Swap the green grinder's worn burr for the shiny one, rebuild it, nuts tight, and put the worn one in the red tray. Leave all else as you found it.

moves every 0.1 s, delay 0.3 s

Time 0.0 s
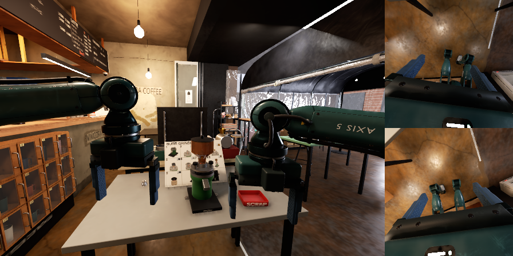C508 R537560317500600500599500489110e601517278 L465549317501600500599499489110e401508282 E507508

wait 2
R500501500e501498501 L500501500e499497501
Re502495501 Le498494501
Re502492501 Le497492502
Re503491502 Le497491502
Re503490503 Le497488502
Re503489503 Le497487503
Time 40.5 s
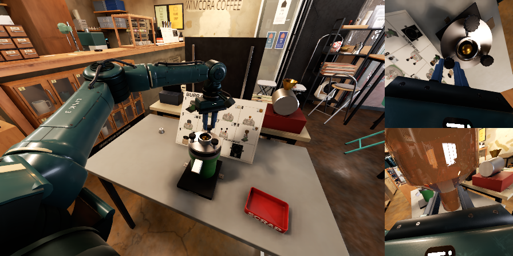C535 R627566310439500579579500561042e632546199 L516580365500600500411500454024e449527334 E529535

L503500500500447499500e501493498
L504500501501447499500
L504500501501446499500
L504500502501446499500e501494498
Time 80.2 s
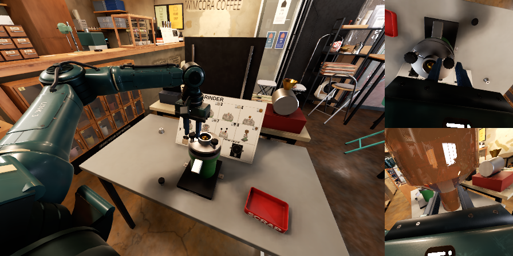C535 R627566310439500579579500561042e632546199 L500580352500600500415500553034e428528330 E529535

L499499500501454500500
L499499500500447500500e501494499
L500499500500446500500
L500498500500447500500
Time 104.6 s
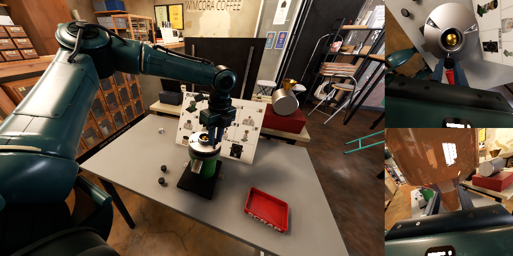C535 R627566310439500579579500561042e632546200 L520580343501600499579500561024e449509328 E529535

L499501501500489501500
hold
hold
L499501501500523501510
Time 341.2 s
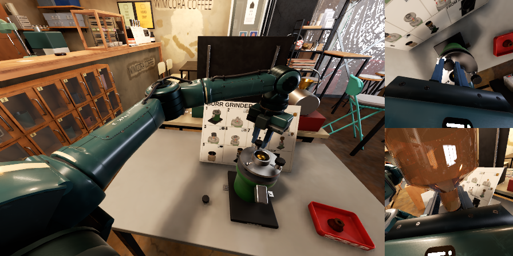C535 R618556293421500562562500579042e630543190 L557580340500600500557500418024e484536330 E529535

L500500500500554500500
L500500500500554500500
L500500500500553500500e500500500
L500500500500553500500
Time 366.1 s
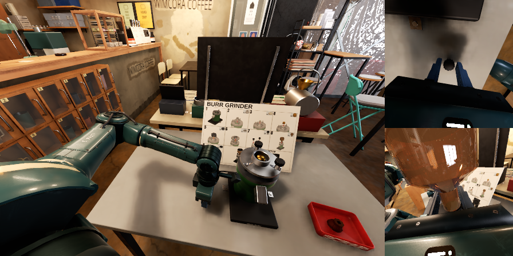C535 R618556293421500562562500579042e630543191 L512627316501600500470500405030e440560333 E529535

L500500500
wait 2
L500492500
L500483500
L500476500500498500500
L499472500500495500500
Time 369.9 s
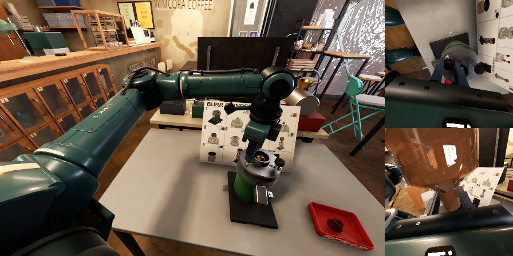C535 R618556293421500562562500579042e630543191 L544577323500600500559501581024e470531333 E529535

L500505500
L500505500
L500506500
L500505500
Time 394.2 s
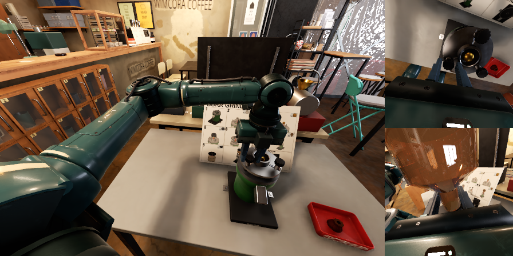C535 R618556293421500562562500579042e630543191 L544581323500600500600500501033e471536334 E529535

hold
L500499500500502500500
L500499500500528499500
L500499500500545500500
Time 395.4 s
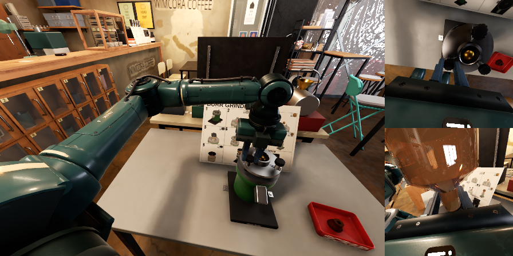C535 R618556293421500562562500579042e630543191 L544581323500600500595500468024e470536334 E529535

L501499500500553500500
L501499500500552499500
L501499500500552499500
L501499500500553499500
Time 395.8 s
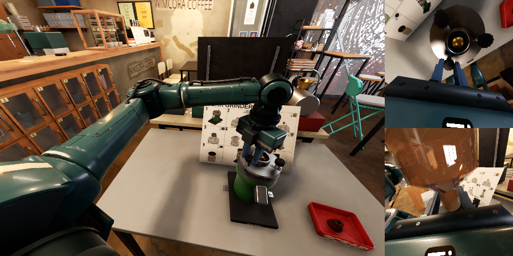C535 R618556293421500562562500579042e631543191 L544581323500600500542500409024e471538334 E529535

L501499500500553499500e500499500
L501499500501553499500
L501499500501553499500
L501499500501551499500
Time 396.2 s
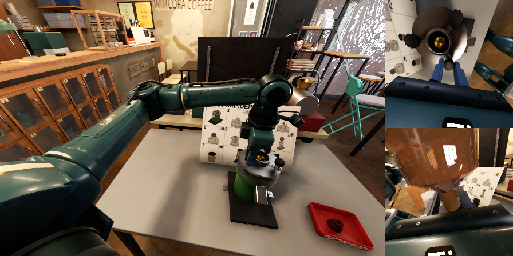C535 R618556293421500562562500579042e631543191 L544581323500600500465500407024e471540334 E529535

L501499499501539499500
L501500499500526499500
L501499499500521499500
L500499499500520499500
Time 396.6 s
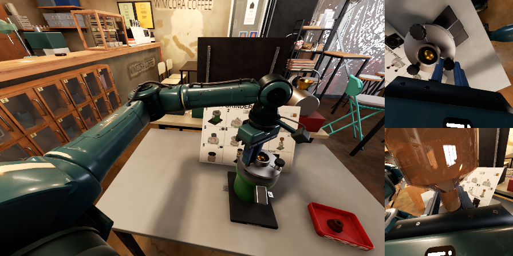C535 R618557293421500562562500579042e631543191 L544581323499600500408499460024e471540334 E529535

L500499499500520499500
L500499499500520499500e500498500
L501500499500520499500
L501500499500520499500
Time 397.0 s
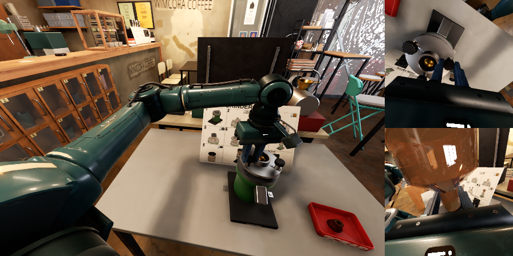C535 R618557293421500562562500579042e630543191 L544581323499600500400499495024e471541334 E529535

L500500500500520499500
L500500499500520499500
L500500499500515499500
L500500500500495500500
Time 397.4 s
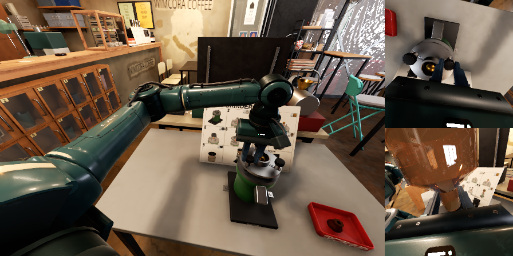C535 R618556293421500562562500579042e631543191 L544581323499600500403499525024e471540334 E529535

hold
hold
hold
hold
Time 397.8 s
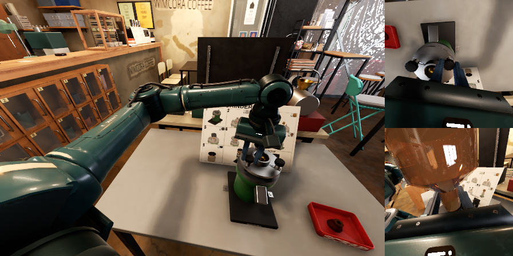C535 R618556293421500562562500579042e631543191 L544581323499600500408500538024e471541334 E529535

L500500500500506500500
L500500500500513500500
L500500500500516500500
L500500500500517500500
L500500500500516500500
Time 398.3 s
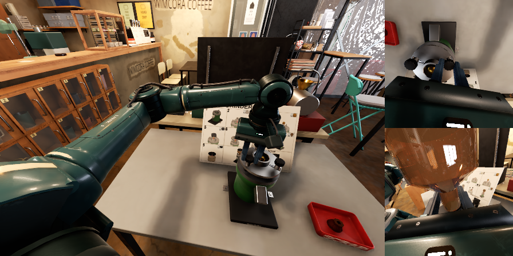C535 R618556293421500562562500579042e630543191 L544581323499600500408499538024e471541334 E529535

L500500500500514500500
L500500500500509500500
hold
hold
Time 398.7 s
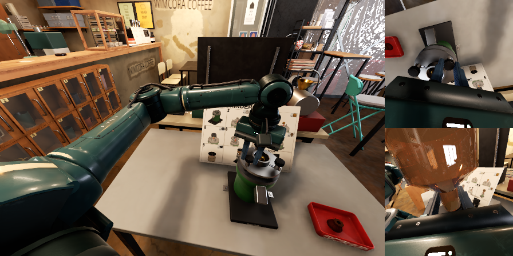C535 R618556293421500562562500579042e630543191 L544581323499600500419500558024e471541334 E529535

L500500500500502500512
hold
hold
hold
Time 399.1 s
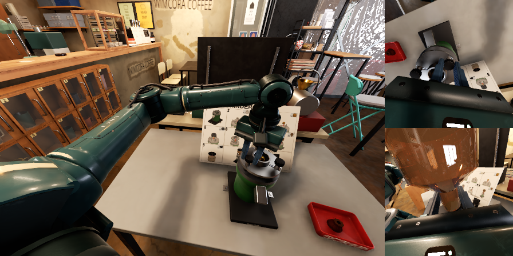C535 R618556293421500562562500579042e630543191 L544581323499600500423499564024e472542334 E529535

hold
hold
R493501504 L500491500
R484502509 L499482500500500500534e501486499
R474503514 L494477500e493478500
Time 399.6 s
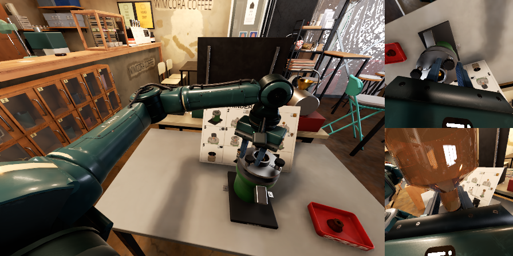C535 R618556293421500562562500579042e630543191 L544581323499600500424499565036e472542334 E529535

R467504518 L487476501e486478501
R462504521 L473483503e476486503
R460505523 L460492504e462489504
R459505523 L452497504e451491503
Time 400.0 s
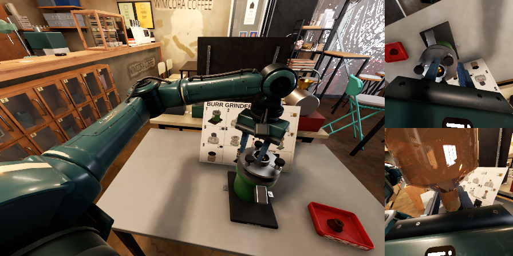C535 R611557296421500562562500579042e631543192 L543575323499600500424500565047e471536334 E529535

R459505522 L448498504e449495500
R459505523 L447499504
R459505523 L447499504500500501500
R460505523 L450499504
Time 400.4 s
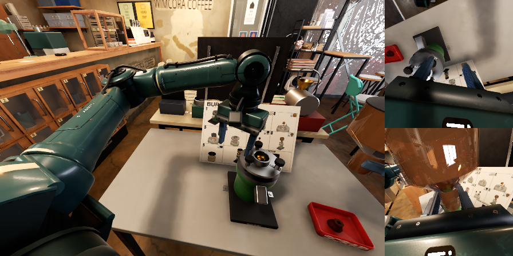C535 R593560306421500562562500579042e631544198 L527570324500600500424500565070e455530335 E529535

R460505523 L456499504
R460505523 L468499503
R461506522 L479500502
R465506519 L490500501
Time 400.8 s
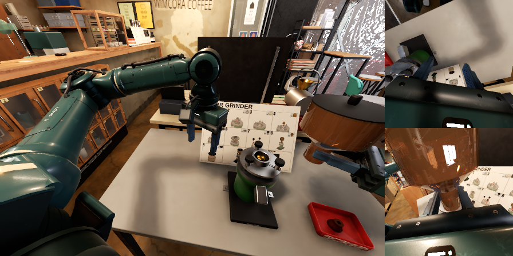C535 R575562316421500562562500579042e632545209 L504569326500600500424500565070e432532332 E529535

R471508516
R482512511
R492515505
R497515502
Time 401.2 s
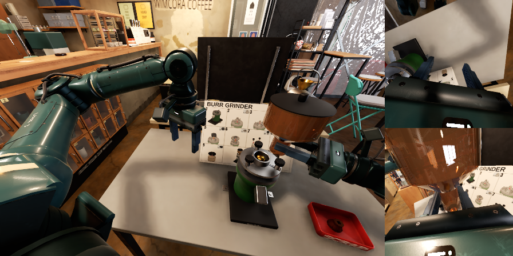C535 R558565325421500562562500579042e629550223 L494569326500600500424500565070e422534329 E529535

R499513500500501500500
R500508500
hold
hold
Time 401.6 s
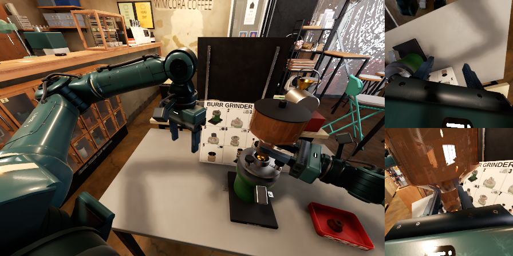C535 R552571328421500562562500579042e627555227 L494569326499600500424500565070e422534329 E529535

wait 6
R501499500
hold
hold
hold
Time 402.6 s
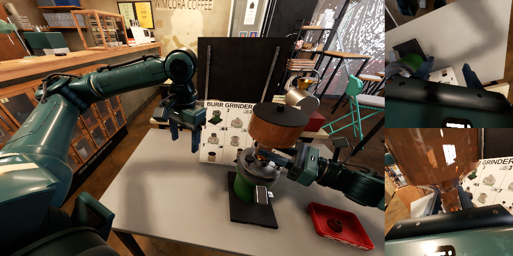C535 R552573328422500562562500578042e627556227 L494569326499600500424500565070e422534329 E529535

R501501500
R501503501
R501504501500499501500
R501505501
R500505501500500500500
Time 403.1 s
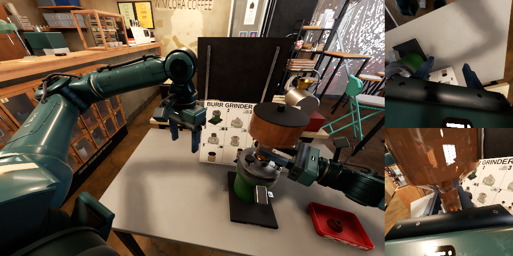C535 R553573328422500562562500578042e627556227 L494569326499600500424500565070e422534329 E529535

R499505500
R500505500
R500505500
R500505500
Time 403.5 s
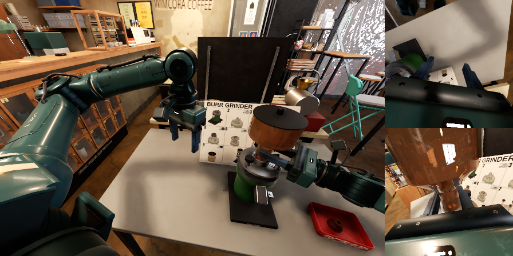C535 R553576329421500562562500579042e627557228 L494569326499600500424500565070e422534329 E529535

R500505500
R500505500
R500505500
R500505500
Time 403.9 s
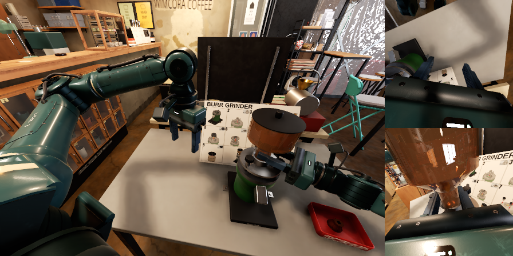C535 R553578329421500562562500579042e627559228 L494569326499600500424500565070e422534329 E529535

R500505500
R500506500
hold
hold
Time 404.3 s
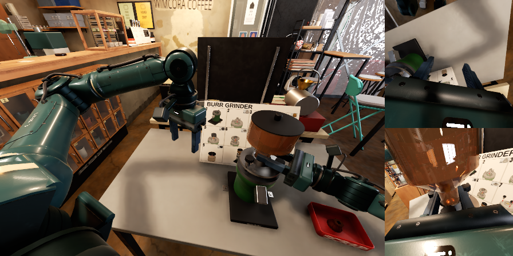C535 R553580329421500562562500579042e626560228 L494569326499600500424500565070e422534329 E529535

R500500501500500500500
hold
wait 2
R500500500
L500500500
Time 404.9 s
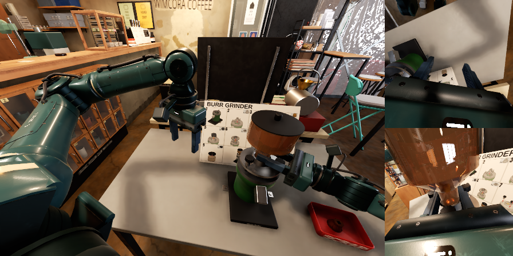C535 R553580329421499562562500579042e626560228 L494569326499600500424500565070e422534329 E529535

hold
hold
R500500500500500500518
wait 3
R501501499
